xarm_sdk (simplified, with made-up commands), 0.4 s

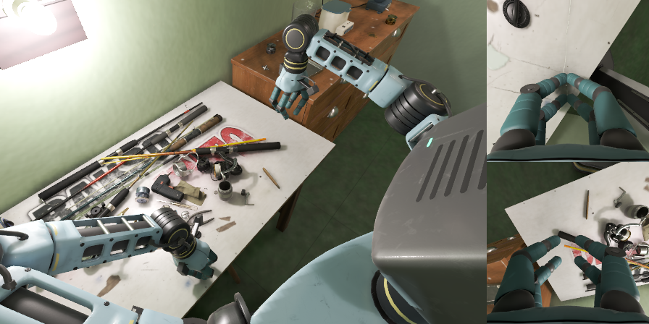R 574 -166 229, -4 -1 -100, -17 98 0, 20, tips 19 -18 131, 19 18 131, -19 18 131, -19 -18 131. L 289 187 23, -13 -21 -97, -53 -81 25, 0, tips 19 5 131, 19 -7 131, -19 -7 131, -19 5 131. Camera 60 190 734, 58 -25 -78, -36 -93 3
right.set_servo_cartesian([574.3, -166.3, 228.7, 180.0, -2.2, -170.0])
right.set_gripper_position(152)
right.move_thumb(18.6, -18.1, 130.6)
right.move_index(18.6, 18.1, 131.0)
right.move_middle(-18.6, 17.9, 131.1)
right.move_ring(-18.6, -17.9, 131.1)
left.set_servo_cartesian([289.2, 187.1, 22.8, 165.7, 0.0, -33.2])
left.set_gripper_position(0)
left.move_thumb(18.6, 4.6, 131.4)
left.move_index(18.6, -7.3, 131.5)
left.move_middle(-18.6, -7.0, 131.2)
left.move_ring(-18.6, 5.3, 131.4)

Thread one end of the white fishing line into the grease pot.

right.set_servo_cartesian([574.3, -166.4, 228.7, 180.0, -2.2, -170.0])
right.set_gripper_position(154)
right.move_thumb(18.6, -17.4, 130.7)
right.move_index(18.6, 18.5, 131.0)
right.move_middle(-18.6, 17.6, 131.0)
right.move_ring(-18.6, -17.6, 131.1)
left.set_servo_cartesian([303.9, 179.9, 92.3, 165.3, 7.4, -33.2])
left.move_thumb(18.6, -18.9, 116.1)
left.move_index(18.6, 25.0, 108.3)
left.move_middle(-18.6, 25.3, 108.2)
left.move_ring(-18.6, -27.4, 107.4)
